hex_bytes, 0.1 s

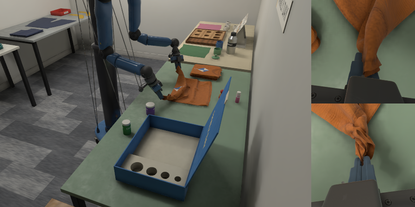R 28 824 1329, 39 90 18, 42 0 -91, 4. L 181 825 1722, 16 91 -39, -92 0 -39, 7. Base. Camera 881, 0 55 83, 100 1 0

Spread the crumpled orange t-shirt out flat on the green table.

78179B8307FF7E97FDFFF77F8678328017F4802F0D800800800
